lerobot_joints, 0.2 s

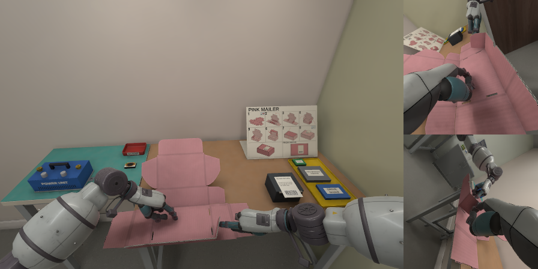R joints 105 52 -122 114 -10 -2 46, 610 -69 41, 48 25 -84, -8 97 24, 0, tips 44 96 117, 40 135 150, 8 50 80. L joints 32 43 -15 109 67 -76 -38, 589 268 17, -2 3 -100, -46 88 3, 0, tips 45 -96 117, 40 -136 150, 8 -50 80. Torso joints 497. Base. Head 9 32. Camera 191 15 686, 84 14 -53, 16 -99 0
{"right_j1.pos": 104.7, "right_j2.pos": 51.9, "right_j3.pos": -122.2, "right_j4.pos": 113.7, "right_j5.pos": -9.9, "right_j6.pos": -1.6, "right_j7.pos": 45.6, "right_grip.pos": 0, "right_thumb_x.pos": 44.2, "right_thumb_y.pos": 95.7, "right_thumb_z.pos": 117.2, "right_index_x.pos": 40.1, "right_index_y.pos": 135.3, "right_index_z.pos": 149.8, "right_middle_x.pos": 7.7, "right_middle_y.pos": 50.3, "right_middle_z.pos": 80.4, "left_j1.pos": 31.6, "left_j2.pos": 43.2, "left_j3.pos": -15.4, "left_j4.pos": 108.9, "left_j5.pos": 67.5, "left_j6.pos": -75.7, "left_j7.pos": -37.7, "left_grip.pos": 0, "left_thumb_x.pos": 44.6, "left_thumb_y.pos": -95.8, "left_thumb_z.pos": 117.5, "left_index_x.pos": 40.0, "left_index_y.pos": -136.2, "left_index_z.pos": 149.8, "left_middle_x.pos": 7.8, "left_middle_y.pos": -49.6, "left_middle_z.pos": 79.7, "t1.pos": 497.0, "forward.pos": 0.0, "left.pos": 0.0, "turn_left.pos": 0.0, "pan.pos": 9.3, "tilt.pos": 32.3}

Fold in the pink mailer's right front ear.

{"right_j1.pos": 104.7, "right_j2.pos": 49.0, "right_j3.pos": -122.0, "right_j4.pos": 114.4, "right_j5.pos": -8.8, "right_j6.pos": -4.9, "right_j7.pos": 46.0, "right_grip.pos": 0, "right_thumb_x.pos": 45.0, "right_thumb_y.pos": 95.8, "right_thumb_z.pos": 117.2, "right_index_x.pos": 39.2, "right_index_y.pos": 135.9, "right_index_z.pos": 149.6, "right_middle_x.pos": 7.7, "right_middle_y.pos": 50.3, "right_middle_z.pos": 80.3, "left_j1.pos": 32.6, "left_j2.pos": 43.1, "left_j3.pos": -17.3, "left_j4.pos": 108.6, "left_j5.pos": 64.9, "left_j6.pos": -76.9, "left_j7.pos": -36.5, "left_grip.pos": 0, "left_thumb_x.pos": 44.4, "left_thumb_y.pos": -95.7, "left_thumb_z.pos": 117.4, "left_index_x.pos": 39.2, "left_index_y.pos": -131.9, "left_index_z.pos": 151.5, "left_middle_x.pos": 7.7, "left_middle_y.pos": -49.5, "left_middle_z.pos": 79.7, "t1.pos": 496.4, "forward.pos": 0.1, "left.pos": -0.1, "turn_left.pos": 0.0, "pan.pos": 9.3, "tilt.pos": 32.3}
